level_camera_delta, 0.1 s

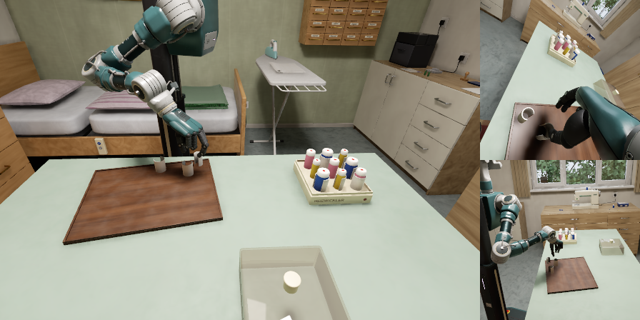R -142 390 661, 0 100 0, 96 0 -29, 43, tips 15 18 124, 23 76 126, 6 76 125, -10 40 66, -21 39 59. Base. Camera 487, 1 54 84, 100 -3 0

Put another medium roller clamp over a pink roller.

R482518499500498501501t500500500i500500500m500500500r500500500l500500500 B500500500
